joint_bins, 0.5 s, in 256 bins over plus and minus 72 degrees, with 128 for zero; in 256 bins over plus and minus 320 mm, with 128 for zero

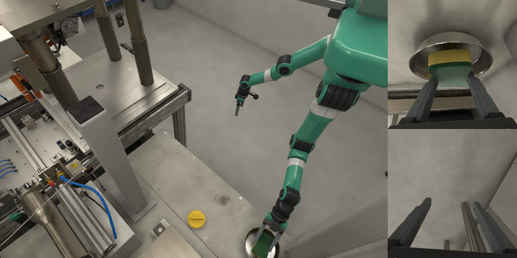R joints -9 35 19 0 -55 9, 371 -144 765, 0 0 -100, 0 100 0, 80. L joints 97 -8 93 9 -44 -14, -21 582 858, 3 67 -75, -100 5 0, 51. Torso joints 404. Base. Camera 142 897 1946, 28 -52 -81, -88 -48 0

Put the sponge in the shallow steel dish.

128 128 128 128 128 128 255 128 129 122 129 132 127 244 128 128 128 128
